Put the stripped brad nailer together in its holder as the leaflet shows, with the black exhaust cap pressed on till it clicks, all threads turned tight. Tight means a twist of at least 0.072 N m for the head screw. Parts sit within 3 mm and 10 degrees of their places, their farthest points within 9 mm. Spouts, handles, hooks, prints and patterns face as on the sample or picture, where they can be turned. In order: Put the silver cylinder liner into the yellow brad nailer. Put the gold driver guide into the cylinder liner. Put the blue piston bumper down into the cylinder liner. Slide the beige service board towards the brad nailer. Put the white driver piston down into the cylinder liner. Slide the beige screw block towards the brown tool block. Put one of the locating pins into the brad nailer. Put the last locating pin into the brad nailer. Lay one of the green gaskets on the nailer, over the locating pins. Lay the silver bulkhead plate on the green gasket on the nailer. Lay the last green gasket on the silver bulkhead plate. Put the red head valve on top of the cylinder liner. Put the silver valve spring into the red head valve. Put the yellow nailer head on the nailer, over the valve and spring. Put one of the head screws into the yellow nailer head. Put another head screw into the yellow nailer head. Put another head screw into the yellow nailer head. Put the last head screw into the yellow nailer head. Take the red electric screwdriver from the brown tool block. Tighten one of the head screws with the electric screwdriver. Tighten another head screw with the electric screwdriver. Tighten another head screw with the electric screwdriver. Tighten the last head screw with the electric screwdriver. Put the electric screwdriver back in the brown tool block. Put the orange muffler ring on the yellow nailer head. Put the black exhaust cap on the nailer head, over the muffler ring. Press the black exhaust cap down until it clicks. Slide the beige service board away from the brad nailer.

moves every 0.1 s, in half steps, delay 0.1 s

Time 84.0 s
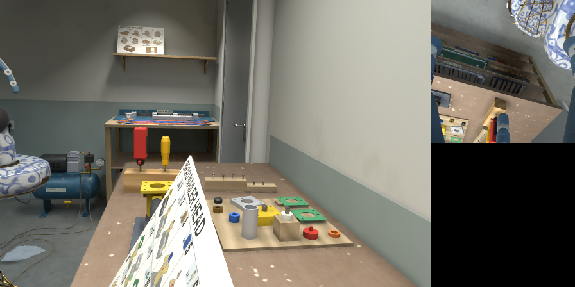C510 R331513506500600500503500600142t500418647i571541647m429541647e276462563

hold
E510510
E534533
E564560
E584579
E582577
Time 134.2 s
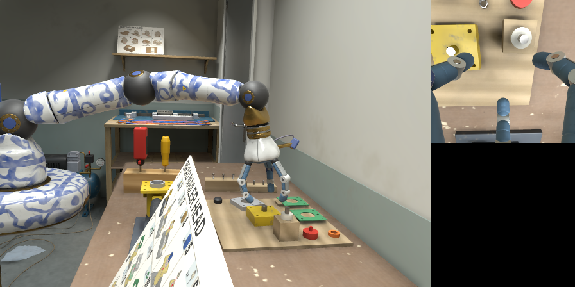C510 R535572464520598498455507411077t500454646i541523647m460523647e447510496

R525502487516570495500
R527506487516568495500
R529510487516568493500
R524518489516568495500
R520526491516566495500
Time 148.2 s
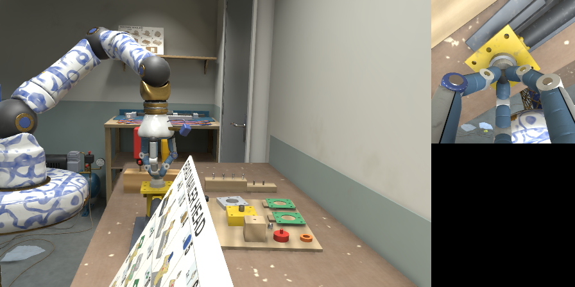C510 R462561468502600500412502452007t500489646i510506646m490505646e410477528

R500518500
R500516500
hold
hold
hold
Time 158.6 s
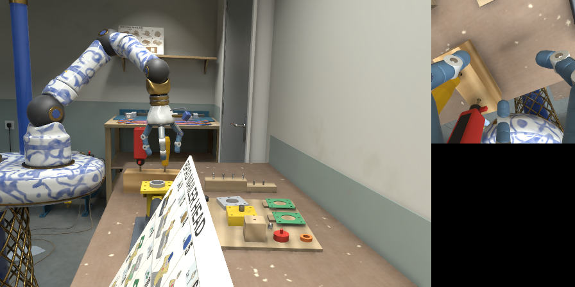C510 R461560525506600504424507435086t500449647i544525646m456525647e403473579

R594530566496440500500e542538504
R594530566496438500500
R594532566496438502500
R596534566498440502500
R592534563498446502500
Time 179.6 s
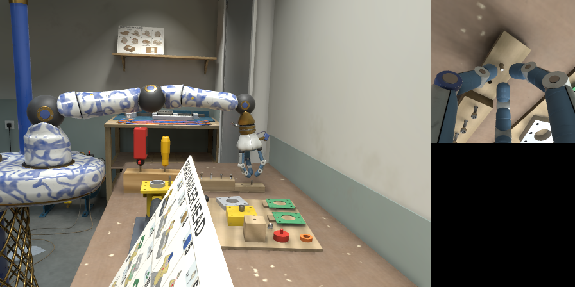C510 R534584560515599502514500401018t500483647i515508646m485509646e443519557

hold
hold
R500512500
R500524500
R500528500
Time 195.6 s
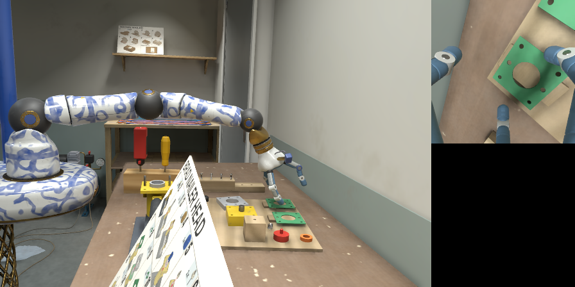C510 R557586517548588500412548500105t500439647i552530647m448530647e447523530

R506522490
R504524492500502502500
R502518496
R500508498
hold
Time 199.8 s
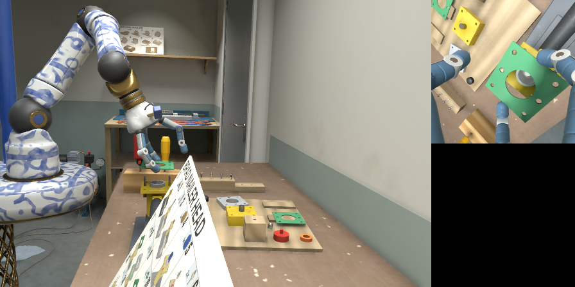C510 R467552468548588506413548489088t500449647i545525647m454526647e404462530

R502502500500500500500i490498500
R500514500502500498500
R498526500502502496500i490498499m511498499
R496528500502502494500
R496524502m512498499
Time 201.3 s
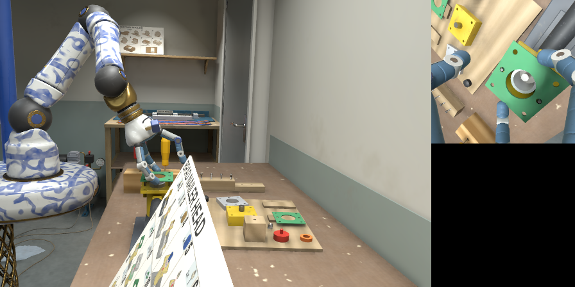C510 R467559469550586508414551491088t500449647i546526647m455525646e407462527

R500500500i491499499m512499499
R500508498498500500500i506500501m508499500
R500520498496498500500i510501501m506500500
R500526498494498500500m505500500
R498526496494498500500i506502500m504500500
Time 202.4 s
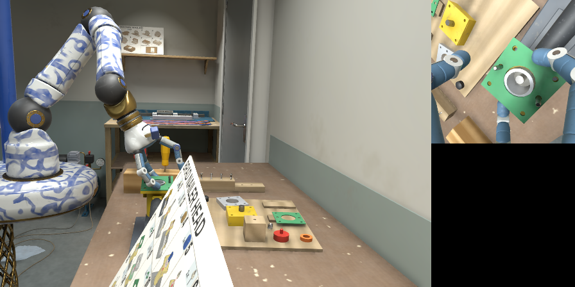C510 R466564469550587505414550488082t500449647i544520645m459524646e409463527

Rt500499500i507511502m500503501
R504506498t500493500i513515501m494507501
R502502500502498498500t500488500i519520500m486511501
R500502500t500489500i514514499m483512500
Ri503502500m487509499
Ri497496500m495501499
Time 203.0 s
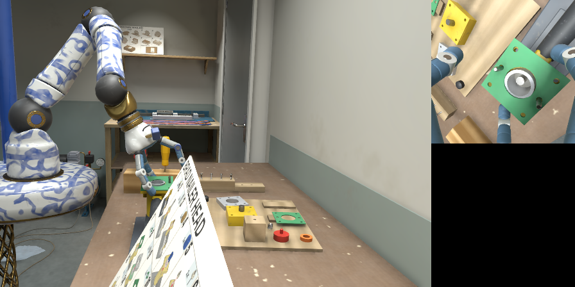C510 R467564469550586506415551487113t500439647i559537646m448533648e409463526

Ri496495500m500497499
Ri497497500
Rm502498500
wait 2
R506498502
R510498506
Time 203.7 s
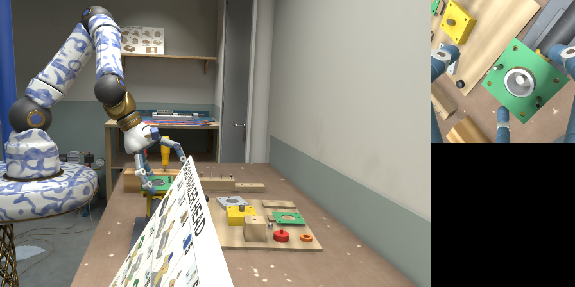C510 R467564469551586506415551487112t500436647i556532647m445532647e409463526

R510498508
R508500508
R506500506
R502500506
R500498504
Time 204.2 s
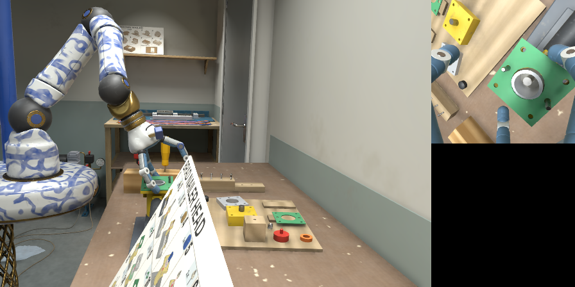C510 R469564471550586506415551487112t500436647i556532647m445532647e409463528

R500498504
Re502504508
R500500502
Ri498499500
hold
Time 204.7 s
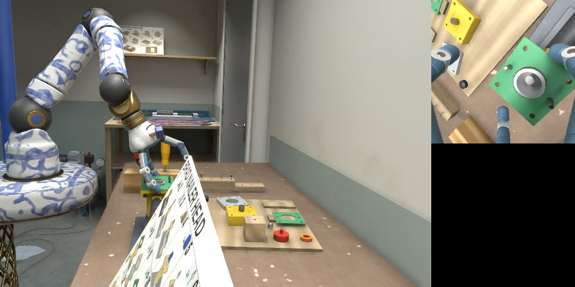C510 R469564472550586506415551487113t500436647i557533646m445532647e409464529

hold
R500500502i497499501
R500500504
hold
R500500504i495499501
hold
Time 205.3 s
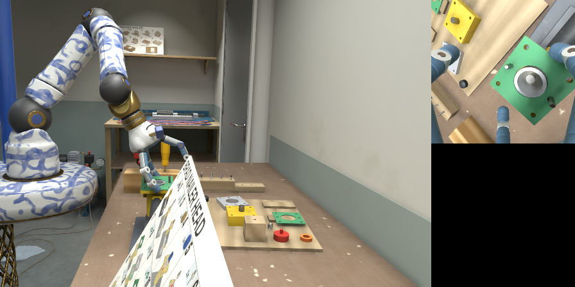C510 R469564472551586506415551487113t500436647i558532646m445532647e408463529

hold
Ri493499501
hold
R500498500i492499501
R500498496i492499500
R500494490i492499500
R502484492
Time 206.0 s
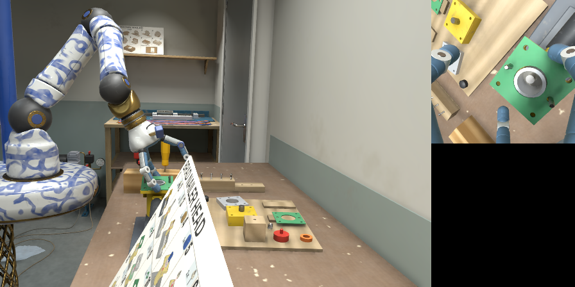C510 R469563471550586506415551487112t500437647i555532647m445532647e408463529

R502472496
R500470498i502500500
R500474498i505500500
R500486500
Ri503501500
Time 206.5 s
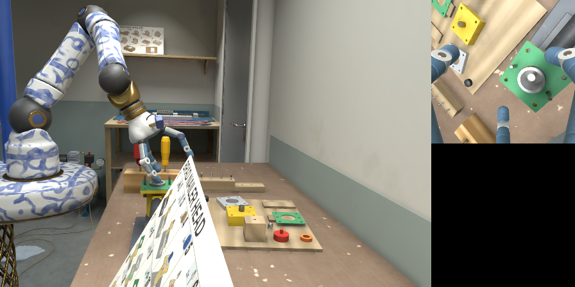C510 R469557470551586506415551487110t500436647i553531647m445532647e405462529

hold
hold
R496492498t500506500i495497500m505497500
R492486496498496502500t500512500i490494500m510494500
R492488494490478508500i490494500m510494500
R494496494479458513500t500508500i490494500m510494500
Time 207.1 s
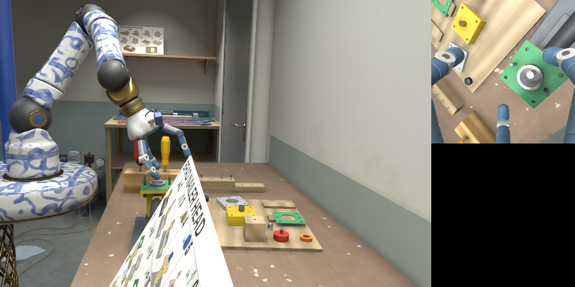C510 R468555470549587506415550484097t500444647i549528647m451529647e404461529

R496500494477448517500i490494500m510494500
R496500498479444517500t500503500i490494500m510494500e520510495
R496500496481444517500t500505500i490494500m510494500
R498502498481442517500t500508500i496497500m504497500
R498502496483442515500t500512500i496497500m504497500
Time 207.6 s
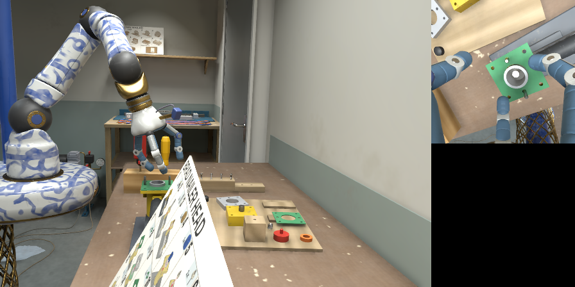C510 R466555469531595510431529434068t500454647i534520647m465520647e408463527

R498502496487442516500t500503499i496497499m504498499
R496502496491442516500t500513497i480489494m520489494
R498502498493442516500t500504500i498499500m502499500
R498502498493440514500t500511498i490495497m510494497e523510485
R498502498495440514500t500499502i508505503m492505503
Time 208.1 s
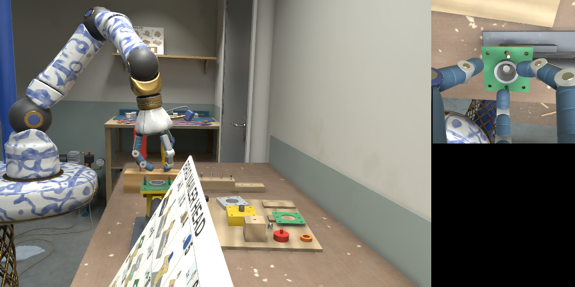C510 R465556468514598513467516407045t500466646i524514645m475514645e412464523

R496502498499440514500t500498501
R496504496502442512500m493504502
R494512494502458508500
R494520496502476506500
R494526498502490502500
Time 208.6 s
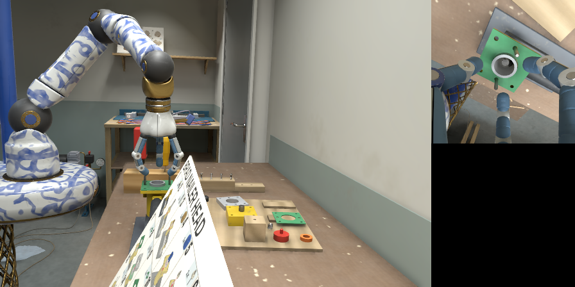C510 R463558467498599515511515402055t500464647i530518647m469518647e417466518

R498526498
R498516500
hold
R500500500
hold
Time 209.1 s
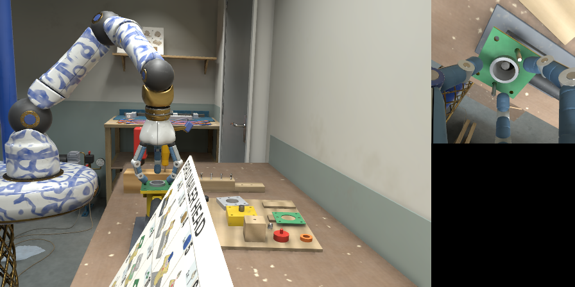C510 R463562467497599515514516402055t500464647i531518647m469518647e419467517

hold
R500498504
R498496508
R498498510e498500512
R498498508
R500500506
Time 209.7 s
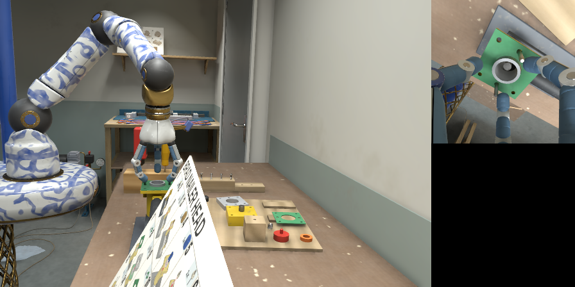C510 R463562468497599515514516402055t500464647i531518647m469518647e419467518

R500500506
hold
Ri501499499
hold
Ri501498499
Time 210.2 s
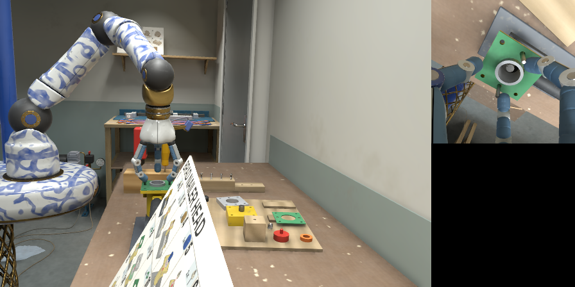C510 R463562469497599515514516402056t500464647i531519647m469519647e419467519

Rm500498500
hold
hold
R498498502i500499500
Ri500499501
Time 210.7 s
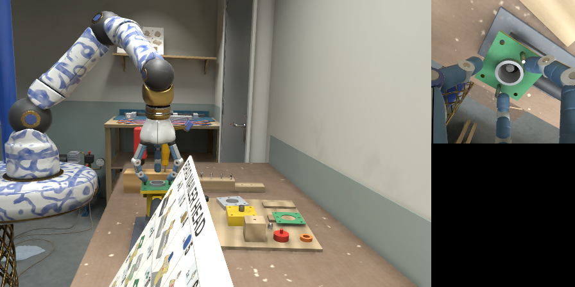C510 R463562469497599515514516402056t500464647i531518646m469518647e419467519

hold
hold
R500484502t500494500i505501500m494502500
R504466504t500489500i511505500m488505500
R519450517498498500500t500484500i518509499m482509500
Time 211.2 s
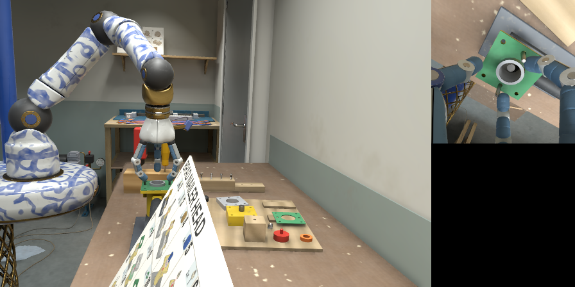C510 R462561470497599515514516402058t500463647i532518647m468518647e418467519

R539450534496498500500t500482500i516510500m484510500
R562478554496496500500t500485500i512508500m488508500
R575512567496494498500
R583536569494494498500e537544537
R581544569494494498500e538550540
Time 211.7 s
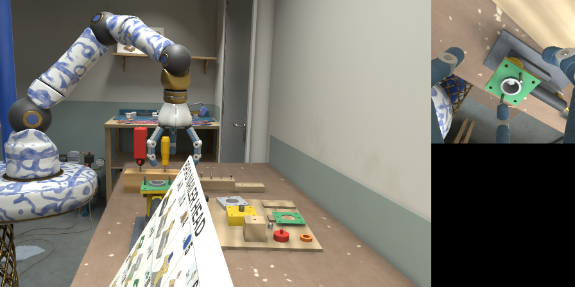C510 R474554480497599512517513402103t500441647i552529647m449529647e418468524

R577548571494492498500
R577552569494492496500
R577554569492492496500
R579554569492492496500
R577556567494492496500
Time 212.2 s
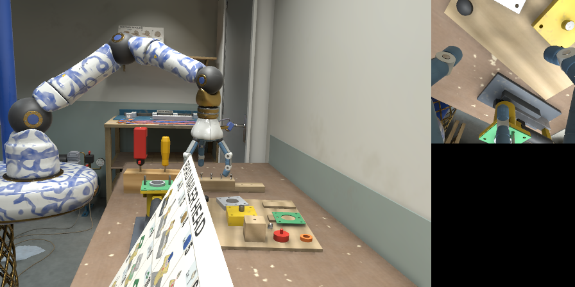C510 R494566497497600505523506403105t500440647i552530647m448530647e428482532

R574558563496494498500
R566564557496494498500e540576512
R556568550496494498500
R537560531
R519546515
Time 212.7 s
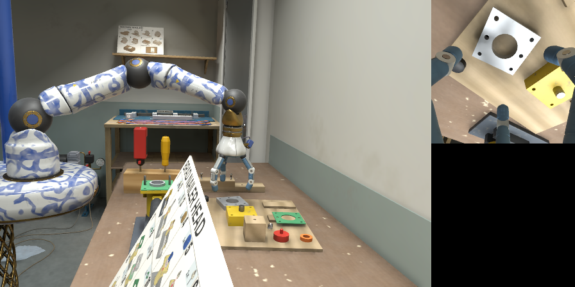C510 R512581513497600500529501404105t500440647i552530647m448530647e438500536

R506526502
hold
R500500498500500498500
hold
R500502500
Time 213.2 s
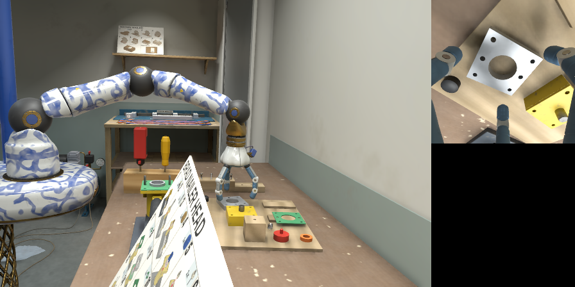C510 R515588515499600500529500404105t500440647i552530647m448530647e440504536

R498512500500500498500
R496524500498498498500
R496528500
R498526500
R500516500
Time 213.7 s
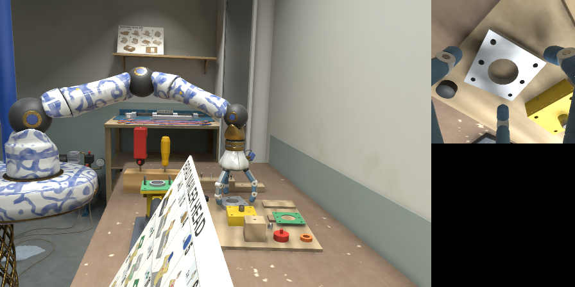C510 R514592515500600499530499405105t500440647i552530647m448530647e440506537

R500506500
hold
hold
R500500500t500508500i496498500m504498500
R500502500t500514500i491495500m509495500
Ri491495500m510495500
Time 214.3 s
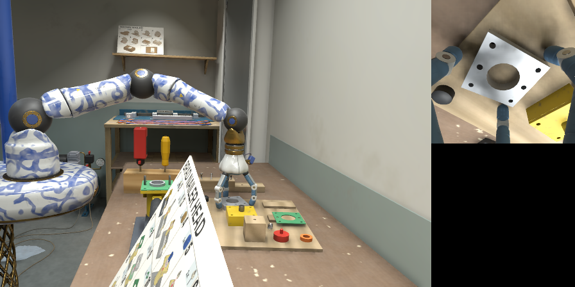C510 R514594515500600499530499405103t500441647i552530647m448530647e440506537

Ri490495500m510494500
Ri501501500m499501500
R500500500t500496499i492496499m508496499
Rt500512498i474486495m527486495
Rt500526493i458476485m542476485
